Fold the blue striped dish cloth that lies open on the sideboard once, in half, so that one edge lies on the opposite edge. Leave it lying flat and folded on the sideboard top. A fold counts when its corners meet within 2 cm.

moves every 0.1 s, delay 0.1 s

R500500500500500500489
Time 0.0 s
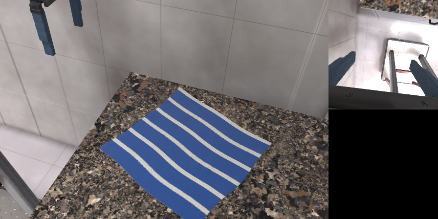C545 R439633451500600500466500406128e350534402

R503501493500503500500
R508502482500508500469
R514504468500515500500
R518506456500522500460
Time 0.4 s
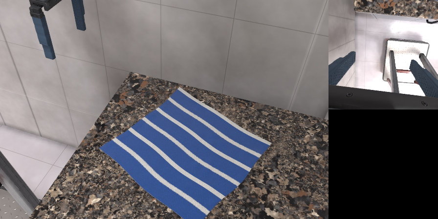C545 R442633446500600500458500409127e350534402

R521508448500525500460
R522509446499525500460
R523510445499526500500
R523510446499526500478
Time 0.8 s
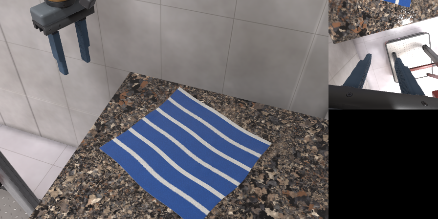C545 R451637424500600501429500430054e352534401

R523511446499526499500
R523513447499525499500
R522516448499525500500
R522521449498526500500
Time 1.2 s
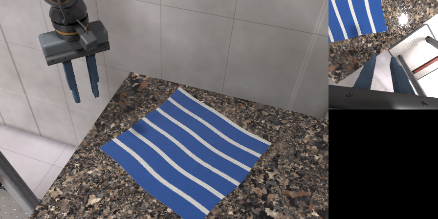C545 R461642402500600501408501462033e360535400

R518525458498523500500
R512527472499519499500
R506521485499512499500
R502510495499505500500
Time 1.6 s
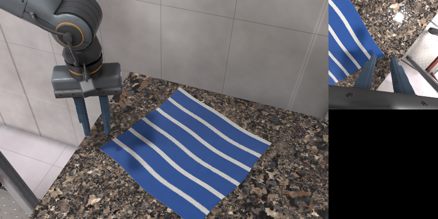C545 R467652386500600501400500492033e371537396

R501502499
hold
hold
hold
R500502502
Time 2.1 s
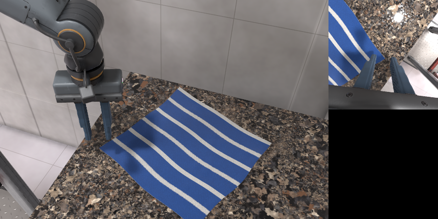C545 R467654385500600500400500494033e373538396

R500510506
R500518510500500499500
R500524511
R499524510
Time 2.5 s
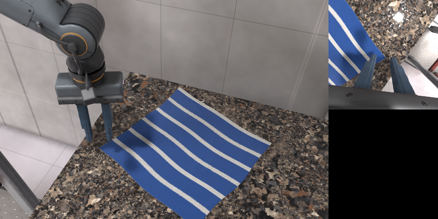C545 R468658388500600500400500494033e374538396

R500523507
R500520504
R500513501
R500506500
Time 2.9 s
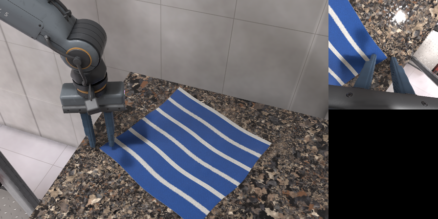C545 R467668391500600500400500494033e378539397

R500502500
R500502500
R500502500
R500502500
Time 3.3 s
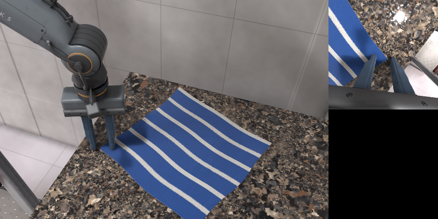C545 R467669391501600500400501494033e379540397

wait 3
R500501500
R500502500
hold
R500502500
hold
hold
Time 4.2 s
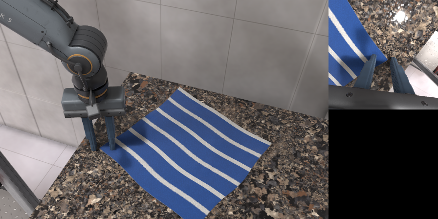C545 R468670391501600500400501494033e380540397

R500502500500500501493
R501502500
R503502500500500500486
R504503500
R504502500500500500480
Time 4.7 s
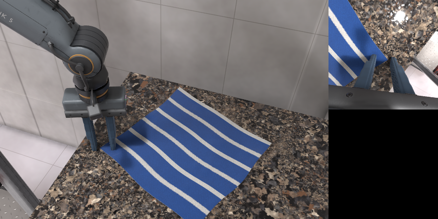C545 R468670391500600500400500494033e380540397

R503502501
R503502501500500501495
R504503500
R504503500500500500495
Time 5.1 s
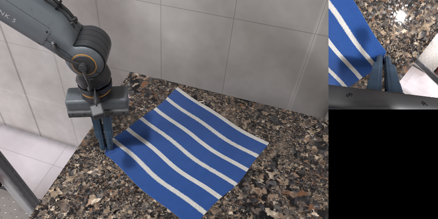C545 R470670391501600500400501494006e382540397

R504502500
R503502500
R502502500
hold
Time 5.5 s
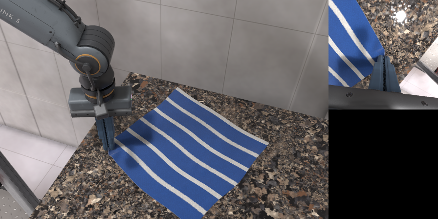C545 R471670391501600500400501494002e383541397

hold
R506491501500498500500
R513481502500495501500
R521470502500492501500
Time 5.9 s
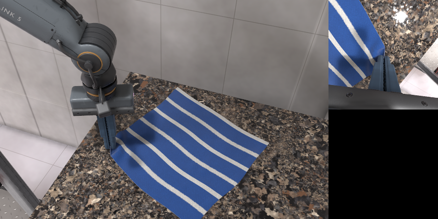C545 R473667392501600500400501492002e383541397

R528465502500489500500
R534465502500487500500
R540469502500486500500
R544476502500484500500
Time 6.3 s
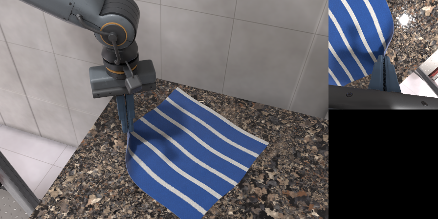C545 R485653392500600500403500476002e386542397

R548481503500483500500
R549488505500483500500
R549492509500482499500
R547497514500482498500
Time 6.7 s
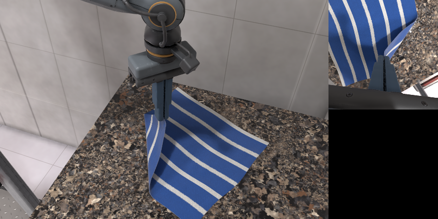C545 R505646394499600500412499453002e401550397

R545500520500482498500
R539504527500482497500
R533507532500481496500
R528510534500481496500
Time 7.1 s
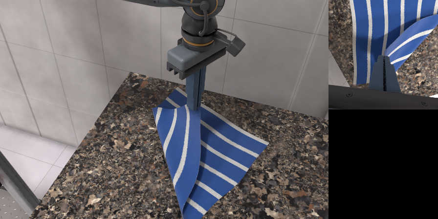C545 R523646404502600500428501431002e416562400

R525513534500481496500
R524515535500481497500
R522516534499481497500
R519517535499481497500
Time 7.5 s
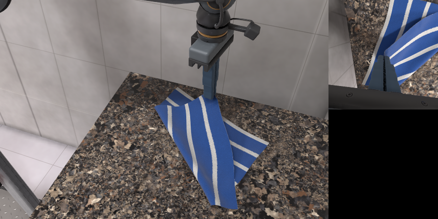C545 R532651417506600500447503415002e424571407

R512515536500481497500
R496510534500481500500
R480504530499483502500
R472497521499486502500
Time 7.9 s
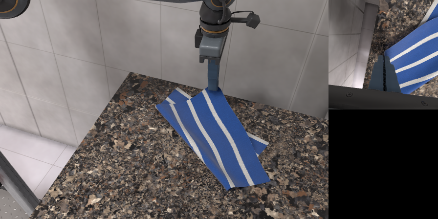C545 R537658432508600501473503404002e428576413

R472496511499489503500
R482496503
R493499502500498502500
hold
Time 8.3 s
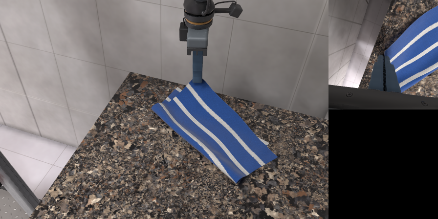C545 R526656438505600500489501401002e421569416

hold
hold
R500500499
R499500499
R491499501500497500500
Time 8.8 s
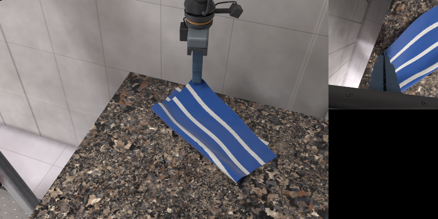C545 R526656438504600500489501401002e421569416

R483498502500495501500
R477500502500493503500
R476505502499492503500
R479512502499494502500
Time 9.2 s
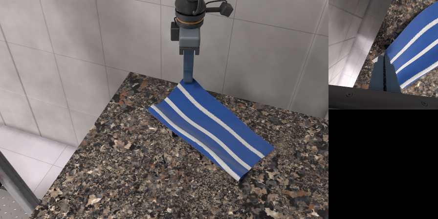C545 R519657439501600501497501400002e417565415

R486517503500496501500
R494523503500496501500
R499521504500497500500
R501517503500498500500
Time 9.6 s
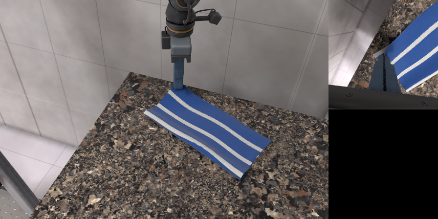C545 R514664440500600500504500400002e415563416

R501512502500498500522
R501506501
hold
hold
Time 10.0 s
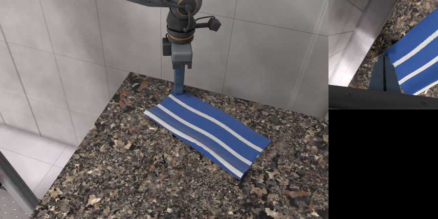C545 R514669441500600500506500400002e417565417

hold
hold
R499500501
R499501508
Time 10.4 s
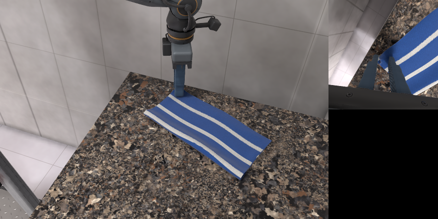C545 R514669441500600500506500400024e417565417

R499501516
R499502520
R499501518
R500503511
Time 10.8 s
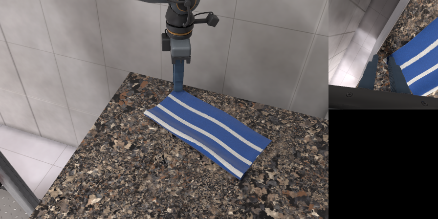C545 R514669446500600500506500400024e417566419

R500504504
hold
hold
hold
R500489500501500500500
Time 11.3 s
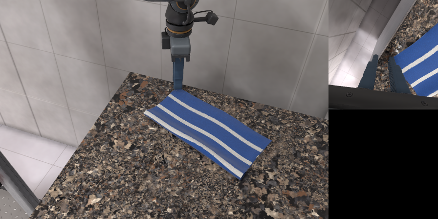C545 R514670449500600500506499400024e417566421

R501473500501500500526
R503457499501500499500
R505449500501500499540
R508445500501500498540
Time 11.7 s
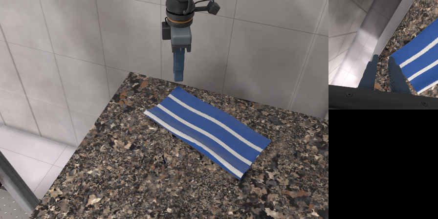C545 R514662449500600500506500400024e415564420

R511448501501500497540
R511456500501500497527
R510466500501500497500
R507482500
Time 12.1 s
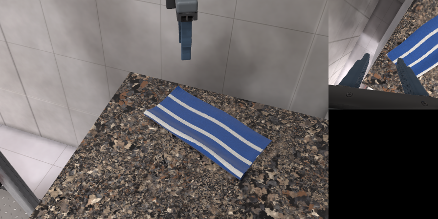C545 R518638449505600502506502400064e413562419

hold
hold
hold
hold
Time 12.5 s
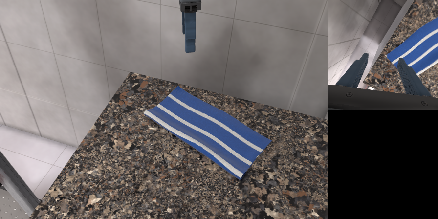C545 R520633449506600503506502400070e414563419

hold
R500499500
hold
hold
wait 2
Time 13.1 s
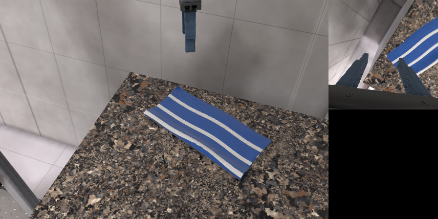C545 R520633449506600503506502400070e414563419

hold
hold
hold
hold
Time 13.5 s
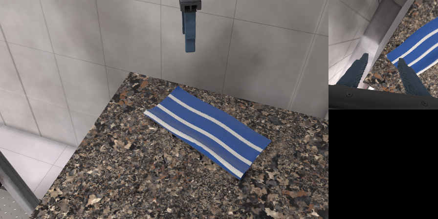C545 R520633449506600503506502400070e414563419

hold
hold
hold
hold
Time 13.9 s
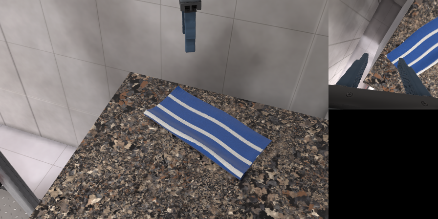C545 R520633449506600503506502400070e414563419

done
